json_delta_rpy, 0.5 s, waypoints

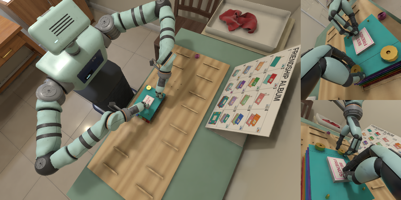R 511 -24 866, 0 48 -88, 62 69 38, 0, tips 12 35 103, 18 42 105, 3 40 104. L 548 79 859, 0 0 -100, -26 96 0, 18, tips 23 -24 104, 17 -59 106, 2 -50 105. Base. Camera 739 -164 1551, -29 24 -93, 84 53 -13

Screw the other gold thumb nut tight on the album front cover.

{"right": {"position": {"x": -0.9, "y": 0.4, "z": -1.9}, "rotation": {"roll": 0.0, "pitch": 0.2, "yaw": 0.0}, "thumb": {"thumb_x": 0.5, "thumb_y": 3.1, "thumb_z": -0.6}, "index": {"index_x": 0.2, "index_y": -2.0, "index_z": 0.0}, "middle": {"middle_x": 0.0, "middle_y": -0.2, "middle_z": 0.4}}, "left": {"position": {"x": -2.8, "y": -0.3, "z": -0.4}, "rotation": {"roll": -0.1, "pitch": 0.1, "yaw": 46.3}, "grip": 0.31, "thumb": {"thumb_x": -10.7, "thumb_y": -1.9, "thumb_z": 0.0}, "index": {"index_x": 0.9, "index_y": 5.0, "index_z": -1.1}, "middle": {"middle_x": 1.8, "middle_y": -5.6, "middle_z": 0.3}}, "base": {"forward": 0.0, "left": 0.1, "turn_left": 0.0}}
